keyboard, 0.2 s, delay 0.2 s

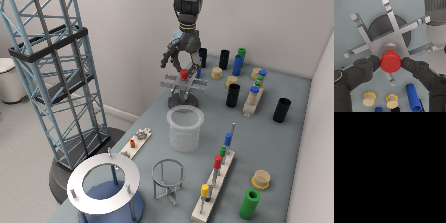R 71 568 931, -1 100 2, -71 -2 70, 33, tips 0 -29 175, 30 95 177, 0 28 178, -30 95 176. Base. Camera 746, 0 65 76, 100 0 0

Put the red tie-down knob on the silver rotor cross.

> r1 z13 thumb 0 -2 0 index 0 20 -12 middle 0 2 0 ring 0 17 -9
